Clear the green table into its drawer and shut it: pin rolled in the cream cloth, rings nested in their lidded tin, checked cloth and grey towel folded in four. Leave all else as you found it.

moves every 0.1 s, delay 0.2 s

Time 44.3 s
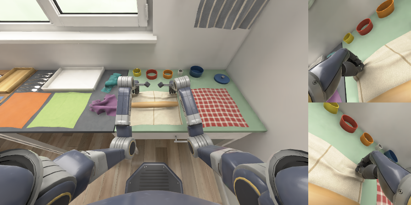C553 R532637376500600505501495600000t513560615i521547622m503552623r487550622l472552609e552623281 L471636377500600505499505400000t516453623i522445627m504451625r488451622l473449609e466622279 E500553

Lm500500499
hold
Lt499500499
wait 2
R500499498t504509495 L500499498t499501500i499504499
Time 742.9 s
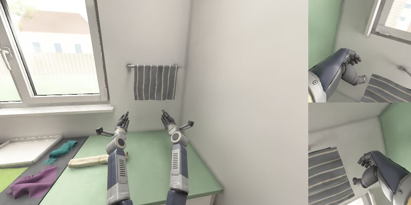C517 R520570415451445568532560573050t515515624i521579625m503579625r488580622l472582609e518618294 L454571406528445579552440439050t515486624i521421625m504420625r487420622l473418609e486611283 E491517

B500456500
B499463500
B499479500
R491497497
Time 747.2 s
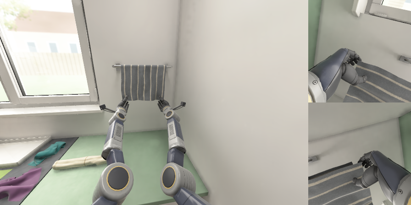C517 R514551439451445568532561573050t515515624i521579625m503579625r488580622l472582609e520589312 L449549430528445579552440439050t515486624i521421625m504420625r487420622l473418609e472578301 E491517

Rt500503500i500499500m501499500r500498500l500497500 Lt500498500i500501500m500501500r500503500l500503500
Rt501509500i500496500m501498500 L500499497t501492499i500504499m500502499
Rt500503500i500499500m500499500r500498500 Lt500497500i500502500m500501500
Rt501509499i500495499m500497499 Lt500491499i500505500m500503500
Rt500497500i500499500m500499500 Lt500499500i500501500m500501500
R500498498t500499500r500497500l500498500 Lt500493500i500504500m500502500r500503500l499503500
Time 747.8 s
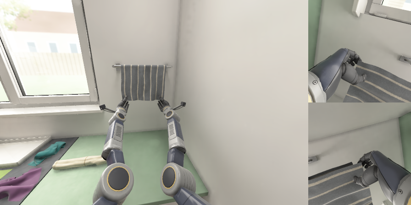C517 R514551439451445568532561573042t515520624i521577625m504578625r488578622l472579609e520589312 L449549430528445579552440439044t515481624i521423625m504422625r487423622l473421609e472578301 E491517

Rt500504499i500497500m500498500 Lt500501500i500501500
Rt500502500i500495500m500495500r500495500l500496500 Lt500496500i500503500m500502500r500505500l500505500
R499498498501500500500i500496500l500496500 Lt500501500m500503500l500503500
Rt500499500i500499500m499500500 Lm500505500
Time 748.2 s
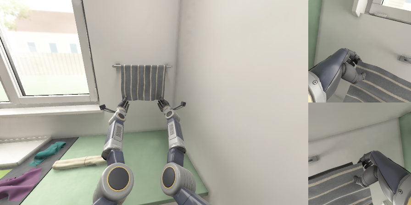C517 R514551439451445568532561573037t516523624i521574625m504576625r488575622l472577609e520589312 L449549430528445579552440439036t515477624i521427625m504424625r487425622l472423609e472578300 E491517

Rt500508499i500497500m500499500r500495500l501495500 Lt500498500i500502500m500501500l500501500
Rt500501500i500499500 Lt501490498i500505499m500501499
Rt500507499i500495499m500496499r500495500l500496500 Lt500499500i500501500m500501500
Rt499497501i500501500m500500501r500500499l500500499 L500498498t500496499i500503500m500503500r500503500l500503500
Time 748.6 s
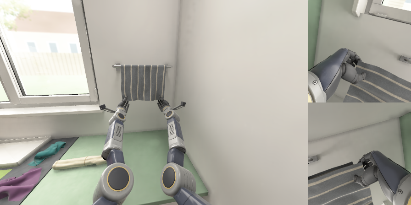C517 R514550439451444567532560573030t516526623i521570625m504573625r488570622l472572609e520589312 L449549430528445579551440439032t515475624i521429625m504427625r487428622l472426609e472578300 E491517

Rt500503500i500498500m500499500r500501500l500501500 Lt499504502i500500501m500504501
Rt500498501i500500501m500498500 Lt500501500m500499500
Rt500504499i500498500m500498499 Lt500493499i500504499m500501500r500505500l500505500
R500498498t500501500i500498500m500497500r500497500l500497500 Lt500501500i500501500
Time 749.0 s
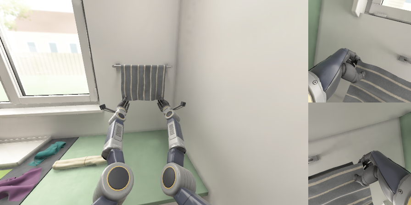C517 R514550439451444567532560573028t515527624i521568625m504571625r488568622l473571609e520589312 L449549430528445579551440439027t515473624i521432625m504430625r487431622l473429609e472578301 E491517

Rt500502500m500499500 Lt500496500i500503500m500503500r500505500l500505500
Rt500507499i500496499m500498500r500496500l500495500 Lt499503501i500500501r500499500l500499500
Rt500499500i500499500m500499500r500497500 Lt500498500i500502500m500501500r500501500l500502500
Rt500505499i500496500m500498500r500496500l500496500 Lt501491498i500506499m500503500r500502500l500503500
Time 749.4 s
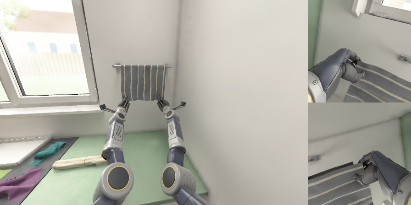C517 R514550439451444567532560573022t515530624i521565625m504568625r488566622l472568609e520589312 L449549430528445579551440439022t515470624i521435625m504432625r487436622l473434609e472578301 E491517

Rt500496501i500501501m500498500r500502500l500502500 Lt500501501i501500500r500499500l500499500
Rt500500501i500498500m500496500r500499500l500500499 Lt500501501i500501500m500504500r500501500l499500500
Rt500501500m500499500r500497500l500497500 L499499498t499502501i500501500m500499500r500504500l500503500
R499498498t501509498i500495499m500498500r500495500 Lt500493498i500505499m500501500l500505500
Rt500501500i500499500m500499500 Lt500498499i500501500
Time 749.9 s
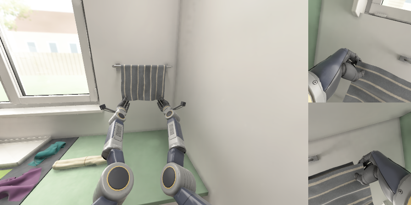C517 R514550439451444567532560573019t515530624i521563625m504565625r488564622l472566609e520589312 L449549430528445579551440439018t515469624i521437625m504435625r487436622l472434609e472578301 E491517

Rt500506498i500497499m500498499r500498500l500498500 L500499498t500502500i500498500m500503500r500497500l500498500
Rt499498501i500501500m500499500
Rt500504499i500497499r500499500l500498500 Li500499500m500499500r500502500l500501500
Rt500495502i500502501m500501501l500499500 Lt500496500i500503500m500500499l500504500
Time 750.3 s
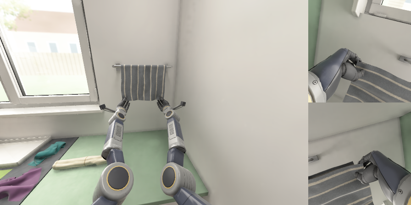C517 R514550439451444567532560573011t516536623i521560624m504563624r488559622l472562609e520589312 L449549430528445579552440439015t515467624i521438625m504436625r487438622l473437609e472578301 E491517

Rt500503499i500498500m500499500r500499500l500499500 Lt500498500i500502500m500503500r500502500l500501500
Rt501510497i500495499m500496499r500499500 Lt500497499i500501500m500501500
Rt501516494i500491497m500495498l500499500 Lt501491498i500504499m500503500r500502500l500502500
Rt501512496r500499500l500499500 Lt500501500i500499500m500499500r500502500l500502500
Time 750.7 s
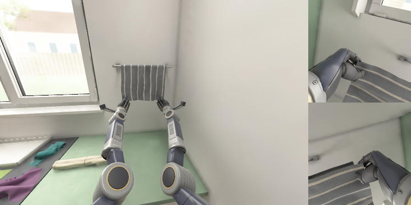C517 R514550439451444567532560573010t515536623i521560625m504563625r488558622l472560609e520589312 L449549430528445579551440439012t515466624i521439625m504438625r487440622l473438609e472578301 E491517

Rm500497499r500498500l500498500 Lt500496499i500503499m500502500r500503500l500503500
Lt499505502i500499501r500498500l500498500
Lt500497500i500501500m500501500r500501500l500501500
Rt500506498i499495499 Lt501491497i500504499m500502499l500502500
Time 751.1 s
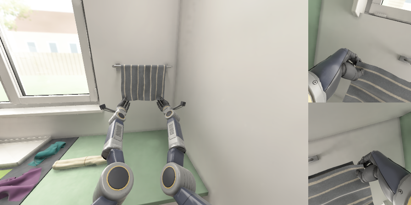C517 R514550439451444567532560573000t516543621i521557624m504560624r488557622l472559609e520589312 L449549430528445579551440439008t515463623i521441624m504439625r487443622l473440609e472578301 E491517

Rt501508497i499494498 Lt502483494i499509497m500504499r500503500l500504500
Rt501509497i499493498r500499500l501499500
Rm500497500 Lm500503499
Li500507498r500502500l500501500
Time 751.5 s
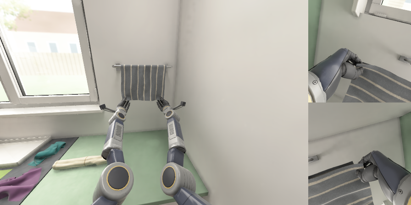C517 R514550439451444567532560573000t516543622i521557624m504559624r488556622l472558609e520589312 L449549430528445579551440439000t516456621i521443624m504442624r487444622l473442609e472578301 E491517

Rt501510496i500492497m500496499r500499500l500499500 Lm500502499
Rl500499500
Rr500499500 Lt501490496i499508497l500501500
Rt501511496l500499500
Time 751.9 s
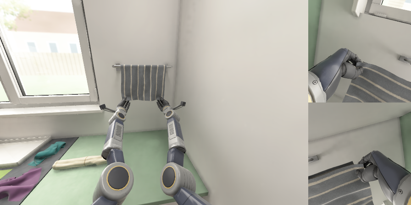C517 R514550439451444567532560573000t516543622i521557625m504558625r488554622l473556609e520589312 L449549430528445579552440439000t515456622i520443625m504444624r487447622l473444609e472578301 E491517

hold
Lm500502500r500501500
Rr500499500
Ri499491497
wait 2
Rm501496499
hold
Le493506502
Ri500490497l500499500
Rt501512495 L499500498e490510502
Rm500496498 Le488511502
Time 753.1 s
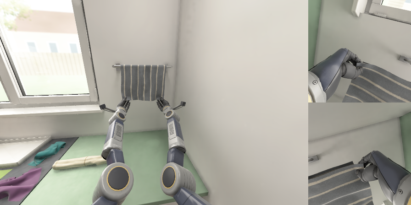C517 R514550439451444567532560573000t516543622i521557625m505558625r488553622l473556609e520589312 L449549430528445579552440439000t515456622i520443625m504444624r487447622l473444609e471579301 E491517

Rr500499500 Le488510502
Le488509502
R500499497 L500499497
R501497493 L499499493e494510500
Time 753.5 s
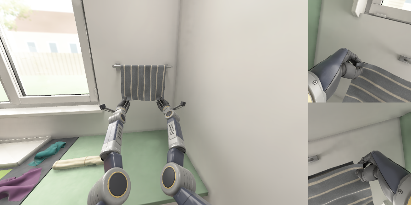C517 R514550439451444567532560573000t516542622i521557625m504558625r488553622l473555609e520589312 L449549430528445579552440439000t515456622i520443625m504444624r487447622l473444609e467585301 E491517

R502496489 L501497488
R502495487 L500497486
R503495486 L501496486500501501500
R503495487 L501496486
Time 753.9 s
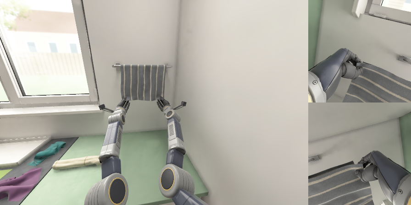C517 R514549437451444567532560573000t516542622i521557625m504558625r488552622l473555609e518591310 L450548427528445579551439439000t515456622i520443625m504444624r487447622l473444609e467590300 E491517

R502496487 L501496486
R503494486 L502495485
R503493485500501500500 L501494484e501510496
R503492483499501500500 L502493483
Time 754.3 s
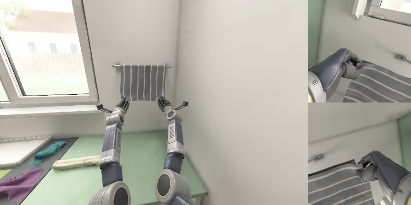C517 R516547431451445567532560573000t516542622i521557625m504558625r488552622l473555609e515593308 L450547422529445579552440439000t515456622i520443625m504444624r487447622l473444609e469595298 E491517

R502491482 L502492482499500499500
R503489481499500500500 L502490481
R503488480 L502488480499500500500
R503488479499500500500 L503488480499500500500
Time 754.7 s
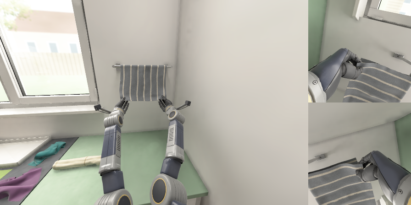C517 R517544425451446568533561572000t516542622i521557625m504558625r488552622l473555609e510594305 L451544415528446579551439440000t515456622i520443625m504444624r487447622l473444609e472598296 E491517

R503488479498500500500 L503488479499500500500
R503487479 L503488479499500500500
R503487480499499500500 L503487479499500500500
R502488480 L503488480499500500500e500503499
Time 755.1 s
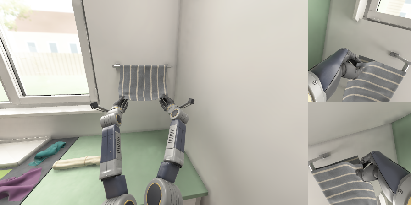C517 R518540417452447570533563571000t516542622i521557625m504558625r488552622l473555609e507594302 L452540407528447580551438441000t515456622i520443625m504444624r487447622l473444609e475599294 E491517

R502488481499500499500 L502488481499500500500e498503500
R501493487 L501493488
R500497495500500500500
hold
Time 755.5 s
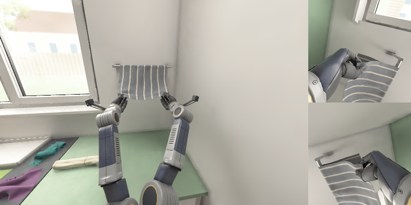C517 R519535409451449570533564570000t516542622i521557625m504558625r488552622l473555609e504593301 L453535399528449581551437442000t515456622i520443625m504444624r487447622l473444609e476600293 E491517

hold
hold
hold
L500498498
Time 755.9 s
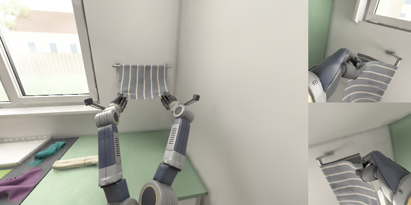C517 R519535408451449570533564570000t516542622i521557625m504558625r488552622l473555609e504593300 L453535398528449581551437442000t515456622i520443625m504444624r487447622l473444609e477600293 E491517

R500499498
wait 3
R500498499 L500498499
R500496499e503499502 L500496499e499496501
R500492498e503495501 L500492498e499492500
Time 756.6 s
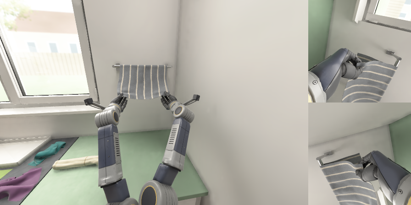C517 R519535408451449570533564570000t516542622i521557625m504558625r488552622l473555609e504593300 L453534398528449581551437442000t515456622i520443625m504444624r487447622l473444609e477600293 E491517

R500488498e502489501 L500487498e499488500
R500484498e501484501 L501484498e499484500
R500480499e501481501 L500481499e499480501
R500476499e501477501 L500477499e499477501
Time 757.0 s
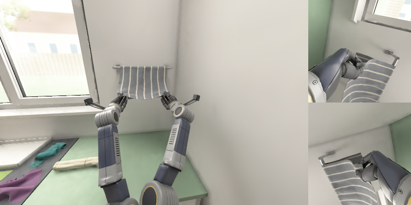C517 R519535408451449570533564570000t516542622i521557625m504558625r488552622l473555609e504593301 L453534398528449581551437442000t515456622i520443625m504444624r487447622l473444609e477599293 E491517

R500473498e500475502 L500473498e499474502
R499473498e500475502 L500473498e500474502
R499477498e501478501 L500477498e499477502
R500477499e501478501 L500478499e499478501
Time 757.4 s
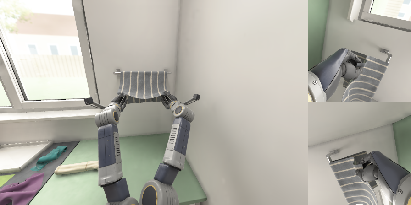C517 R520533408451449570533564570000t516542622i521557625m504558625r488552622l473555609e504591301 L453533398528449581551437442000t515456622i520443625m504444624r487447622l473444609e477598293 E491517

R500477499e501478501 L500478499e499478501
R500479499e501480501 L500479499e499479501
R500481498e501482500 L500481498e499481500
R500480498e501480500 L500479498e499479500
